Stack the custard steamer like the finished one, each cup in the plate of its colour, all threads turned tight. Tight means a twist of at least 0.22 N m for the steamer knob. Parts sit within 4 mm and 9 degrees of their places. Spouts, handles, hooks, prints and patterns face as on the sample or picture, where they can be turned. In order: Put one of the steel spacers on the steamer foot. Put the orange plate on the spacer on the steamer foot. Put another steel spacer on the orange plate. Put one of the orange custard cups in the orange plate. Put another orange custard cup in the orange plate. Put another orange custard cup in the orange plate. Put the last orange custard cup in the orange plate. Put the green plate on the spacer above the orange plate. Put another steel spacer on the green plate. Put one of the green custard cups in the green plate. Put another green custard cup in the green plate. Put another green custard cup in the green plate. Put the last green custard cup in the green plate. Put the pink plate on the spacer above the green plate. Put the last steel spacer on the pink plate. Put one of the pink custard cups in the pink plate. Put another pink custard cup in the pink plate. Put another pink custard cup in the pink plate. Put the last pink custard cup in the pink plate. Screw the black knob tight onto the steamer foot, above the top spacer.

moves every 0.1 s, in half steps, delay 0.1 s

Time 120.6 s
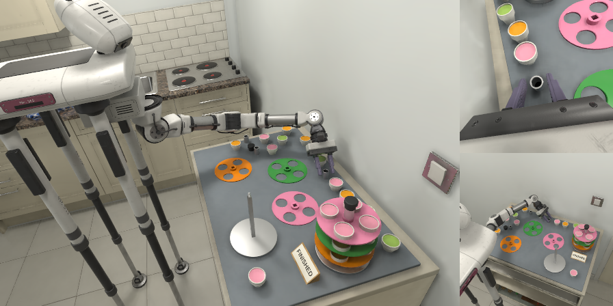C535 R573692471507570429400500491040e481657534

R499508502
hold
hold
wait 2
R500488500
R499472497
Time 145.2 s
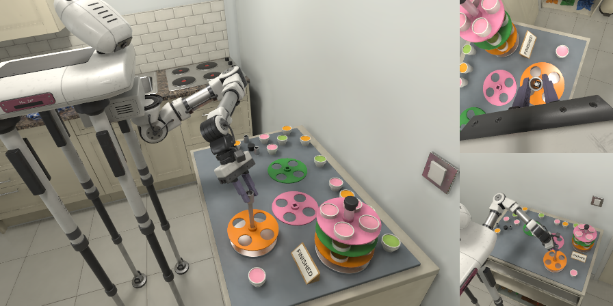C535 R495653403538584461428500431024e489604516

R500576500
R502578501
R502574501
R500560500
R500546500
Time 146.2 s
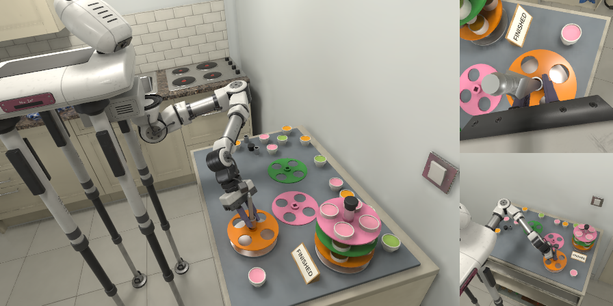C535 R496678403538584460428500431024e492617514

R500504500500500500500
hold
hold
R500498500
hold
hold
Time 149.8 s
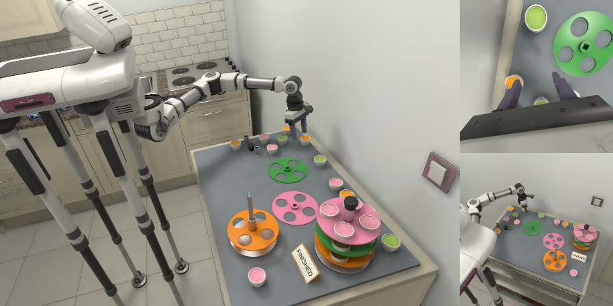C535 R557676522513598486427499431063e464621561

R543536560
R534530538
R525522521
R514512509
R504504501
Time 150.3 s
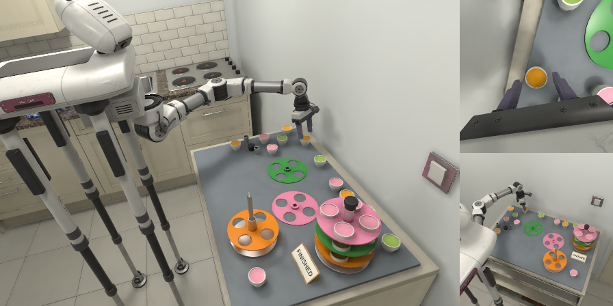C535 R567684534513598486427499431063e469627556

hold
hold
R500512500
R500522500
R500524500
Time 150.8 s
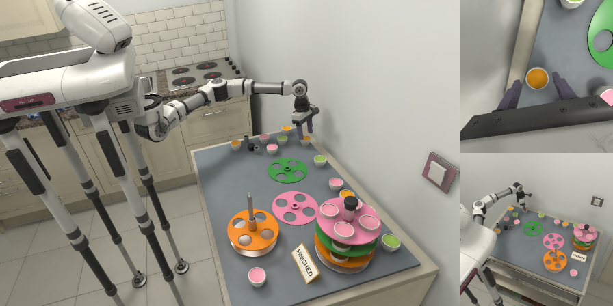C535 R567687534513598486428500431063e469628556

R500518500500500500460
R501514498501500498460
R501510498501500498460
hold
R499502502499500502460
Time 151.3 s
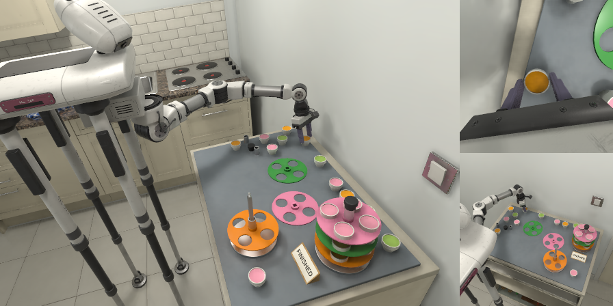C535 R567690534514598486427501431049e469630556

R499500502499500502490
R500500500500500500490
R500500500500500500490
hold
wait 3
R501488498
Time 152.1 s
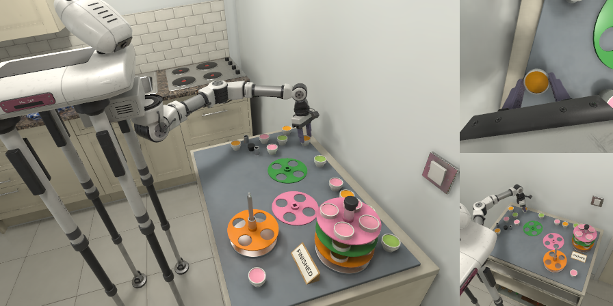C535 R567690534513598486428500431049e469630556

R499470497
R490448491
R482432479
R470426463500498500500
R458432448500494500500
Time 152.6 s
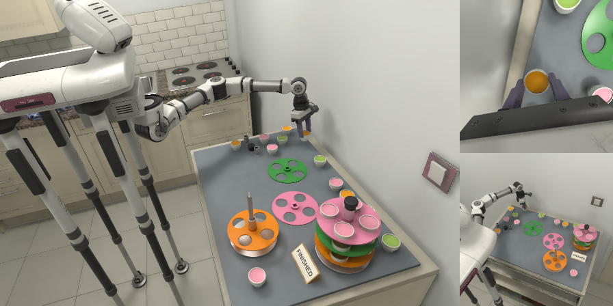C535 R564678530514598486428500431049e466622558

R445444436500486500500
R440458428500478500500
R438468421497468501500
R436476418497460501500
R434484419499456502500e484468503
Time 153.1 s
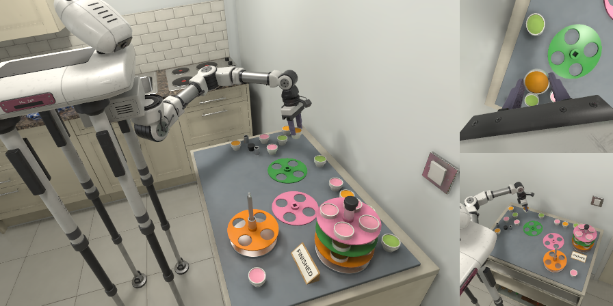C535 R550666514516598489440501420049e460613562

R432488419500454500500e493468496
R434490417500454500500
R434492417497454501500
R434494417497454501500
R435494416500454500500e528490473
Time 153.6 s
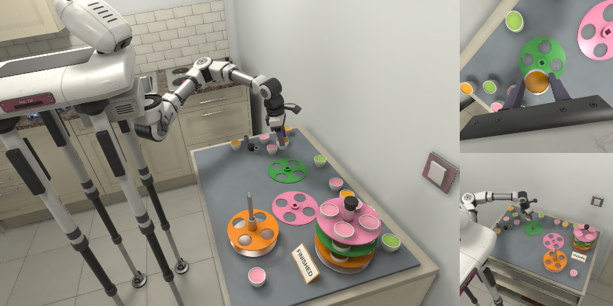C535 R530663489520598497483500401049e459601559

R434494417500454500500e536498468
R434496417499452502500e543498459
R434496417499452502500e547498454
R434496417500454500500e548492444
R435494416500460500500e553506440
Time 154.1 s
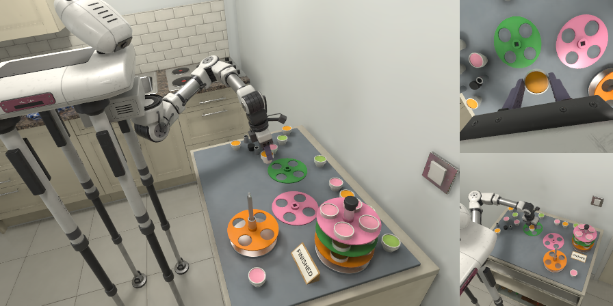C535 R514662469519598505522500403049e468601550

R436494414500468500500e553504433
R438496414500478500500e548492425
R438498412500486500500e541482421
R441498411e538488416
R446500409e546518410
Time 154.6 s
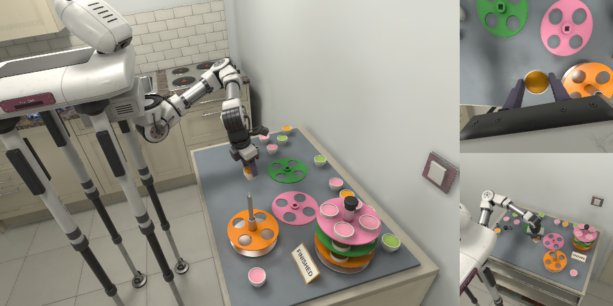C535 R496661446518598510547500412049e481599531

R449504405e544524403
R454508403e532510395
R465512400
R476520400
R493530401
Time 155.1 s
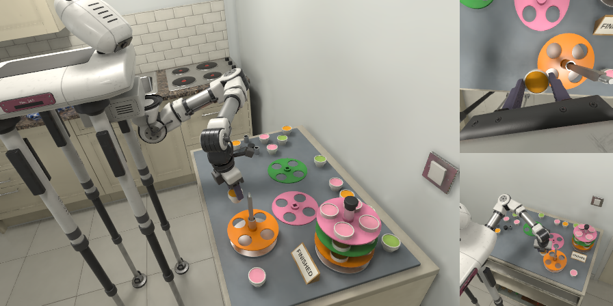C535 R482662419517598510548500412049e491601503

R508538406
R522542419
R533540437
R532530460
R524520478498500499500
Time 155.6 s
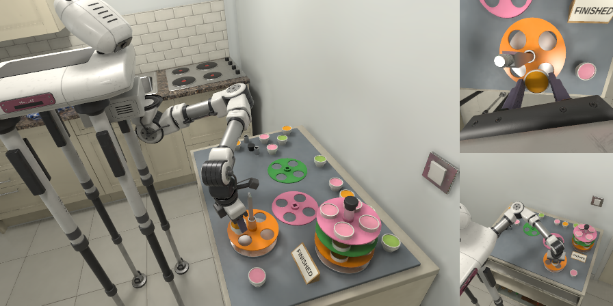C535 R486673395517598510548500412049e492608478

R513510492
hold
R500500500
hold
R500502500
R500516500
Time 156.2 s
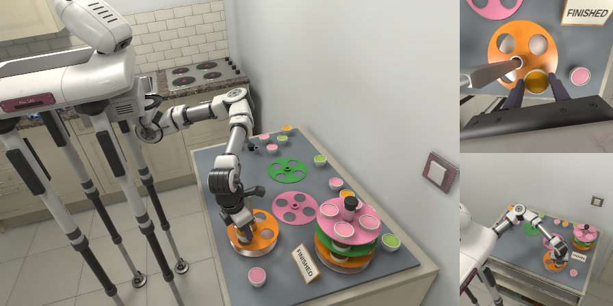C535 R488675393517598509548500412049e492609477

R500530500
R499532502
R499526502
R500518500
R500512500500500500514
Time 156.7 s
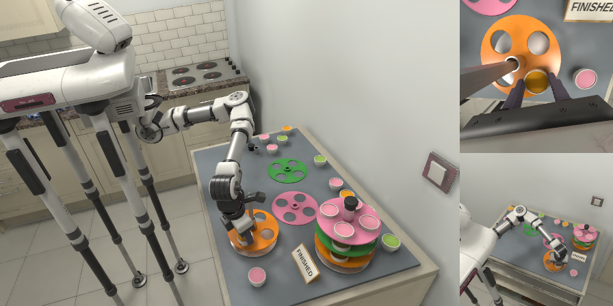C535 R488682393517598509548500412049e493612477

R500506500
R500502500
hold
hold
hold
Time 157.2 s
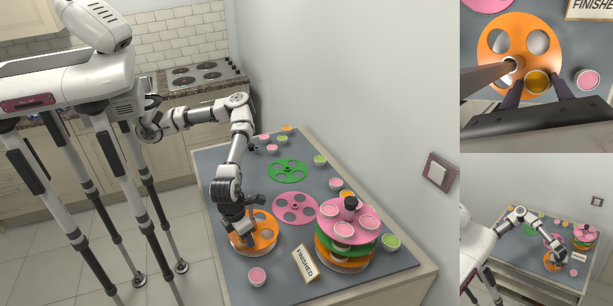C535 R488683393517598509548500412063e493613476

hold
hold
R500488500
R497470501
R492448510
R485434520
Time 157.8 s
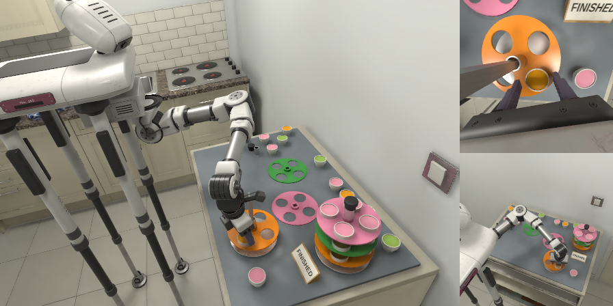C535 R488679393517598509548500412063e493611477

R478430541
R471434562499498502500e497468562
R467446582499496504500e497476581
R468460593499494504500e494480590
R468472599498490506500
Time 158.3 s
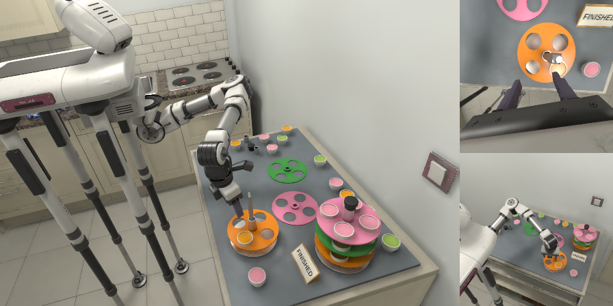C535 R480662409516598508549499413063e492602491

R470482604498488508500
R476490606495486509500
R480496607494484511500e472518623
R485500609494484511500e463530625
R490504608494486511500e452536627
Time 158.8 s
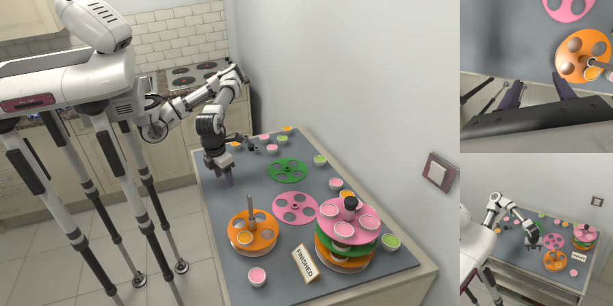C535 R474658438509600505560499420063e486601521

R499508607494486511500e440540626
R505510607493484508500e427544621
R514512606493484508500e416550614
R523512602493486508500e410550601
R533514599493486508500e411552585
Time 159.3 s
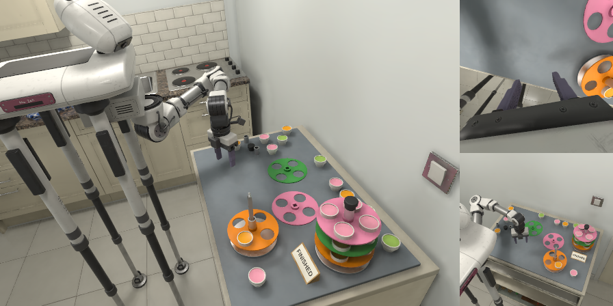C535 R476661467500600499570499429063e468613555

R542516596493484508500e417550567
R550518590493484508500e429544548
R558516586494486506500e439538539
R564518582494486506500e454524525
R569518579492486506500e461492517
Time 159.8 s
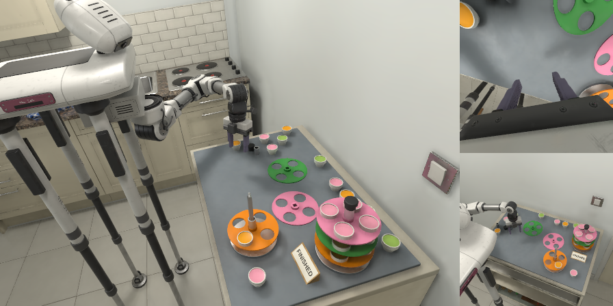C535 R491666495492599490580500441063e444627573

R574518577494488504500e475490511
R577518574495490503500
R578520570496492501500
R580520570
R580520570500498500500
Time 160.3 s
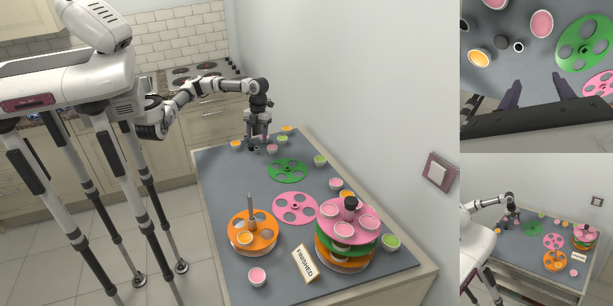C535 R510670513490598484585500447063e442628575

R581520569
R581522569
R580524570
R577524574
R574524575
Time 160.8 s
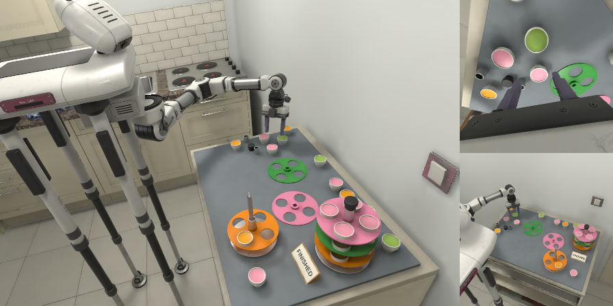C535 R533676535490598483585500448063e452630570

R569526579
R562526581
R548526579
R533522572
R521516553
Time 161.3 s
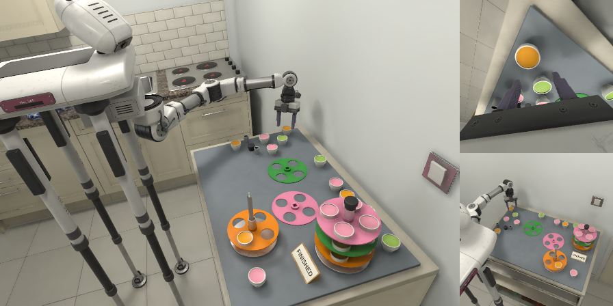C535 R547683555490598482585499448063e461631563

R512510533
R506506515
R501502503503500499500
R501500498
hold
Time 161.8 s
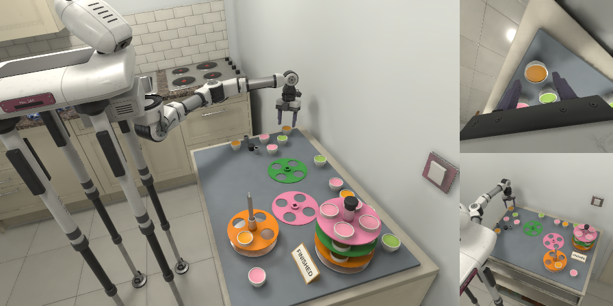C535 R549685561491598483585499448063e464631561

R502502501
R503512499
R501522498
R501522498
R500518500500500500460
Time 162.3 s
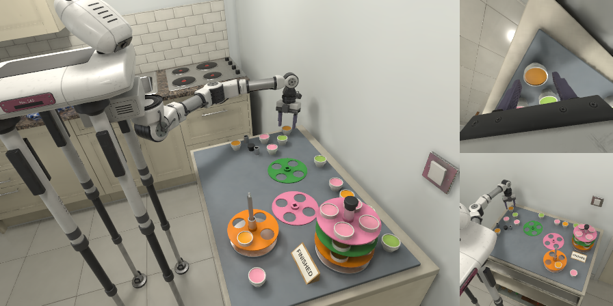C535 R549688561491598483585499448063e464632561

R500514500500500500460
R500510500500500500460
hold
R500502500500500500460
R500500500500500500490
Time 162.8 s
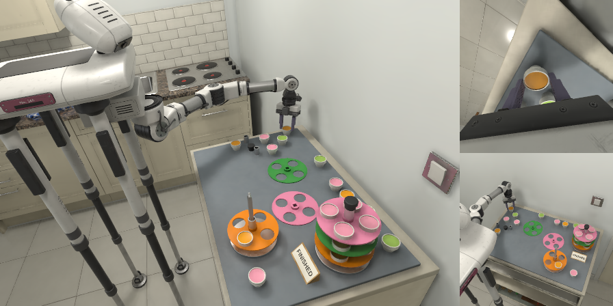C535 R549690561491598483585499448049e464634561

R500500500500500500490
R500500500500500500490
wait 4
R501486498
R499470496
R496448488
R492432479
R488428460
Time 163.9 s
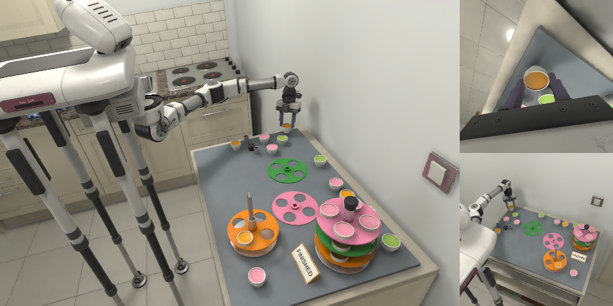C535 R548682559491598484585499448049e463629562

R482438439
R476454420e481490513
R470468406
R468482399
R467490396
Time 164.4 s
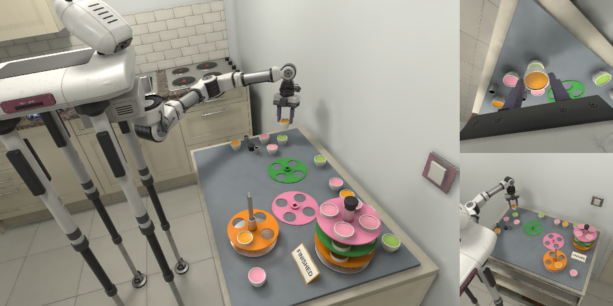C535 R543670542491598484585499448049e459626565

R467498396
R468502397
R469504395
R467504395
R467504396e522506484
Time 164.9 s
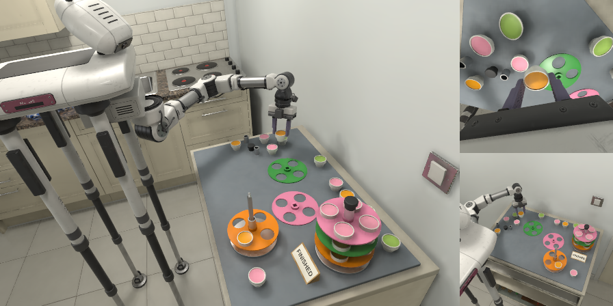C535 R534669514491598484585500448049e459625565

R467504396e525506481
R468502397e531504475
R467500396
R467500396
R467500396
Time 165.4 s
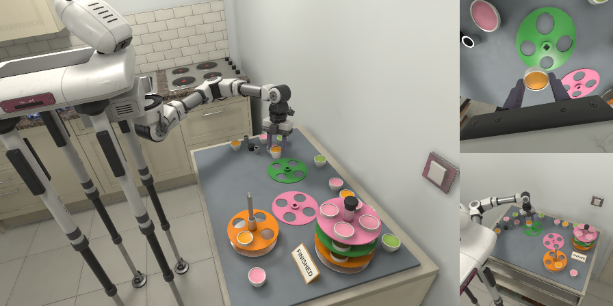C535 R523670482491598484585500448049e468626557

R467498396
R467498396
R468500397
R468500397
R466502398
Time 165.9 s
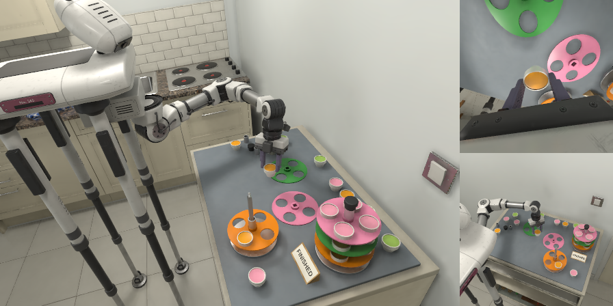C535 R514670454491598484585500448049e480623542

R466504398e541500431
R467506396
R468508399
R471512408
R474512420
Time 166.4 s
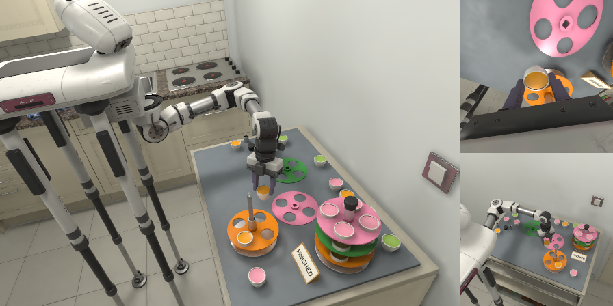C535 R506671429490598484585500448049e489622526

R481510441
R489506463
R495502484
hold
hold
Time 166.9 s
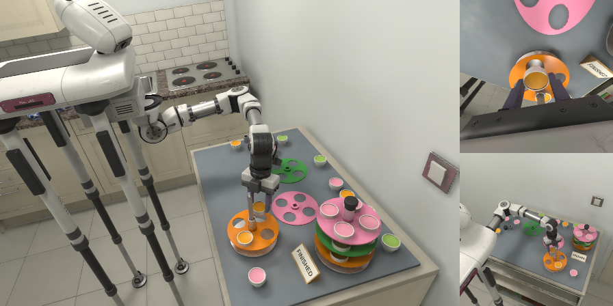C535 R501674415491598484585500448049e493622514

R500500500
R500502500
R500514500498500499500
R500526500
R499532502
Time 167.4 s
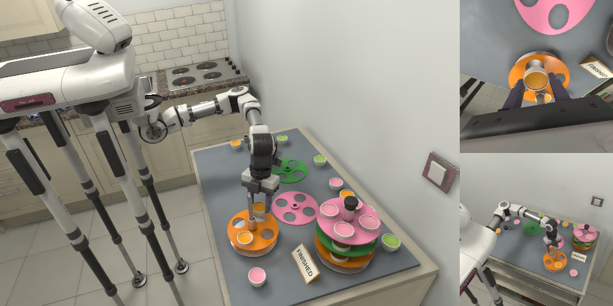C535 R501676414491598483585499448049e493624515

R500530500
R500524500
R500518500
R502512501
R500508500500500500514
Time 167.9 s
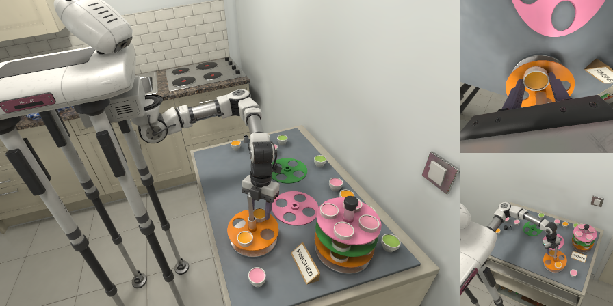C535 R501682415491598483585499448049e493626515

R500504500
R500502500
hold
hold
hold
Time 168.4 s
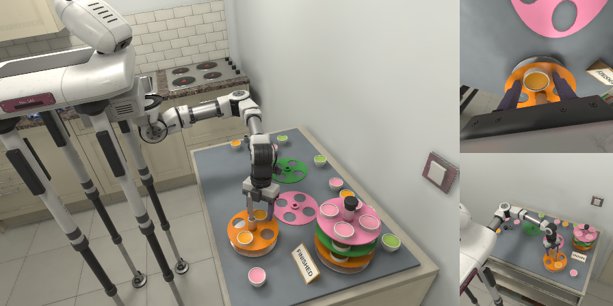C535 R501684415491598483585499448063e493627515

R500500500
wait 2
R501486503
R504470508e498494506
R506454521500502500500
R507446536500504500500
R506448559500508500500
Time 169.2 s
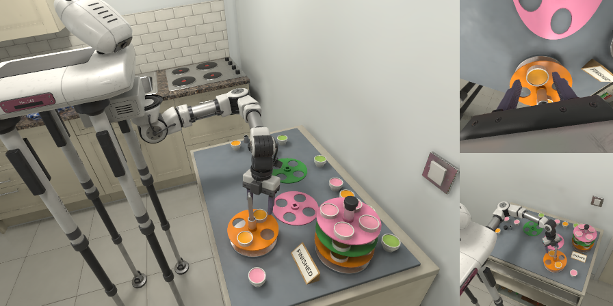C535 R502674419491598483585499447063e492623519

R506456578500514500500
R503470594500522500500
R499482601499530502500
R494492601501534503500e460516577
R492502603502538501500e457520572
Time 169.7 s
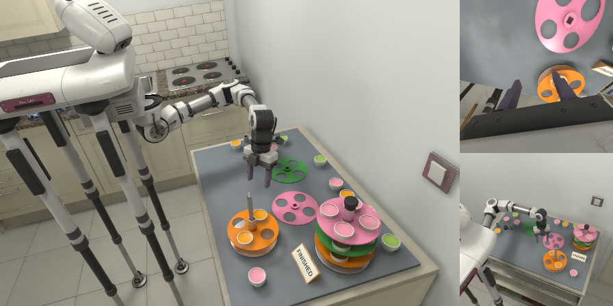C535 R503667441487598485573499432063e485622535

R487508603502538501500e454524569
R483512604502538501500
R480516601502540501500
R476520599500540500500
R474522599500538500500e431490562
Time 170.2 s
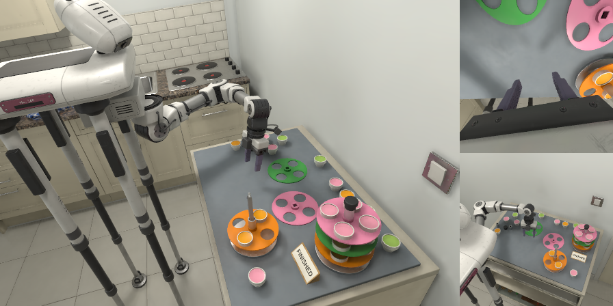C535 R499670470483598491543499410063e471628554

R472522598502538501500e428482559
R472522598502538501500e425494555
R472524598500538500500e421486550
R474524599500540500500e421486543
R474522599502540501500e422494538
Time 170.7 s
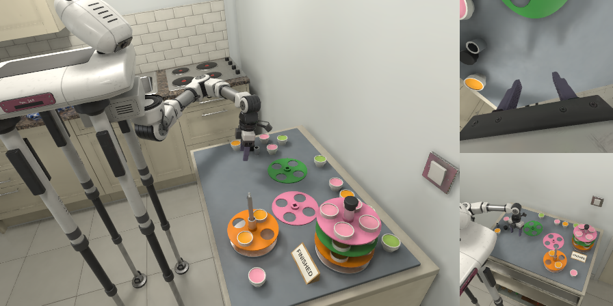C535 R491677497482598498509500400063e451626570

R476522599502538501500e417478534
R478522600500534500500e415474529
R478520598500528500500e419494524
R481518597500522500500e422510521
R486516588500516500500e432514516
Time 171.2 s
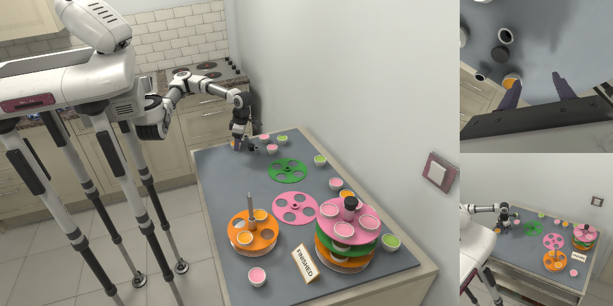C535 R485683524482598505478500403063e428623579

R488514574
R491510552502504501500
R496506532
R499502515
hold
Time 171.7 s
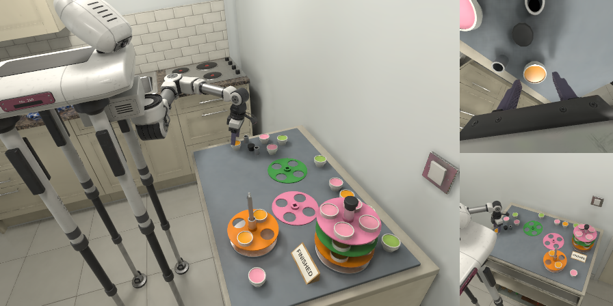C535 R483685540482598506472501404063e415625582

hold
R500510500
R500522500
R500524500
R500518500500500500460
